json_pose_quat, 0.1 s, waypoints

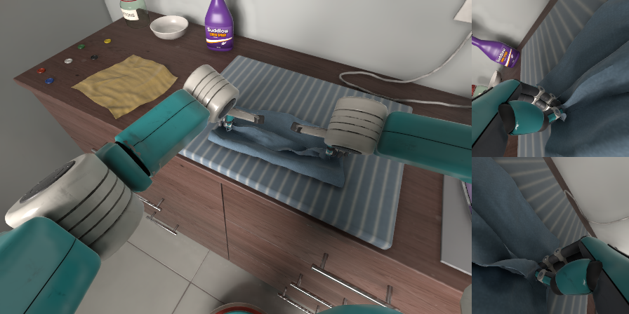R 324 -274 877, 0 -1 -100, 67 -74 0, 0, tips 11 25 82, 13 33 83, 3 29 83, -8 29 81, -18 30 72. L 442 -105 877, 0 0 -100, -91 41 0, 0, tips 12 -31 81, 14 -40 82, 3 -35 83, -8 -33 80, -18 -34 72. Camera 112 -23 1234, 56 -17 -81, -28 -96 0
{"right": {"position": [0.324, -0.274, 0.877], "rotation": [0.002, 0.933, 0.361, -0.002], "gripper": 0.000, "thumb": [0.011, 0.025, 0.082], "index": [0.013, 0.033, 0.083], "middle": [0.003, 0.029, 0.083], "ring": [-0.008, 0.029, 0.081], "little": [-0.018, 0.030, 0.072]}, "left": {"position": [0.442, -0.105, 0.877], "rotation": [0.002, -0.545, 0.838, 0.001], "gripper": 0.000, "thumb": [0.012, -0.031, 0.081], "index": [0.014, -0.040, 0.082], "middle": [0.003, -0.035, 0.083], "ring": [-0.008, -0.033, 0.080], "little": [-0.018, -0.034, 0.072]}}

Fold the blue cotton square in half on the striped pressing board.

{"right": {"position": [0.325, -0.274, 0.877], "thumb": [0.011, 0.035, 0.078], "index": [0.013, 0.026, 0.080], "middle": [0.003, 0.026, 0.080], "little": [-0.018, 0.032, 0.072]}, "left": {"position": [0.441, -0.105, 0.877], "thumb": [0.012, -0.040, 0.077], "index": [0.013, -0.035, 0.081], "middle": [0.003, -0.031, 0.081], "ring": [-0.009, -0.032, 0.081]}}
